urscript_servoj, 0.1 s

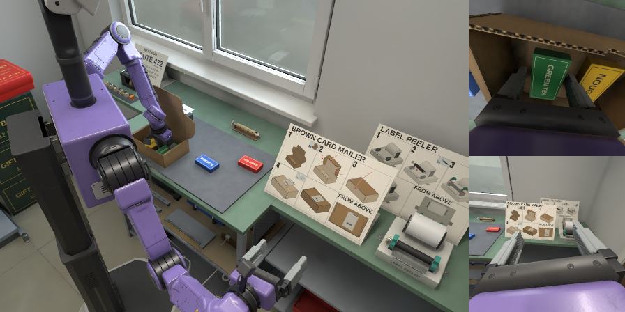R joints 5 27 -95 102 44 135 -116, 302 -611 1171, 94 34 -7, 35 -90 26, 94. L joints 118 45 15 130 39 47 -77, 351 271 833, 16 6 -98, -34 94 0, 74. Torso joints 824. Base. Camera -20 -929 1830, 40 65 -65, 86 -51 1
servoj([0.0958, 0.4712, -1.6586, 1.7810, 0.7654, 2.3609, -2.0211]) # right
rq_move(0) # right
servoj([2.0559, 0.7897, 0.2652, 2.2725, 0.6749, 0.8235, -1.3426]) # left
rq_move(54) # left
set_torso([0.824])
set_base([0.000, 0.000, 0.0000])

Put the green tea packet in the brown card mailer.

servoj([0.0998, 0.4690, -1.6574, 1.7811, 0.7637, 2.3582, -2.0177]) # right
servoj([2.0597, 0.7897, 0.2644, 2.2741, 0.6781, 0.8237, -1.3446]) # left
set_base([0.000, 0.000, 0.0003])
